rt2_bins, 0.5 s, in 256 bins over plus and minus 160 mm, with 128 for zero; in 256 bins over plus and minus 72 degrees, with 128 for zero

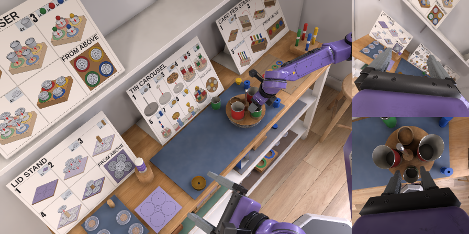R 416 -393 118, 29 -18 -94, -55 -84 0, 50. L 519 183 478, 83 -49 -26, -35 -83 44, 94. Camera 423 466 1173, 24 -57 -79, -97 -20 -15

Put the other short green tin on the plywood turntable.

0 170 113 186 130 133 139 113 128 128 128 128 128 128 0
